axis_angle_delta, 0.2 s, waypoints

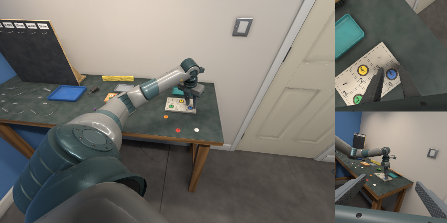R 590 -87 257, 11 99 -7, 99 -10 10, 128. L 647 474 37, 25 5 -97, 21 -98 0, 36. Camera 110 64 593, 48 56 -68, 75 -66 0

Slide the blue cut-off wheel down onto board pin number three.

right position: 0.0 0.0 0.0; rotation: 0.60 -0.80 -0.02 0.1
left position: 0.0 0.1 -0.7; rotation: 0.34 -0.92 -0.22 0.1
